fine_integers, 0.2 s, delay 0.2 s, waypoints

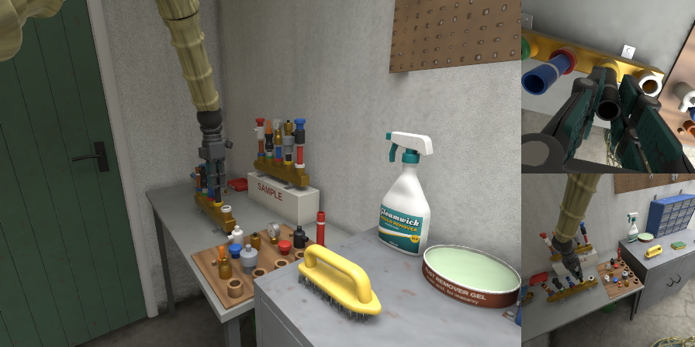R 834 -139 163, 0 -1 -100, -68 -73 1, 18. Camera 15 -543 449, 92 27 -28, 27 -96 -4
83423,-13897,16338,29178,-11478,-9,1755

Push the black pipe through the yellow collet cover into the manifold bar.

83439,-13822,13210,29173,-11517,-64,0
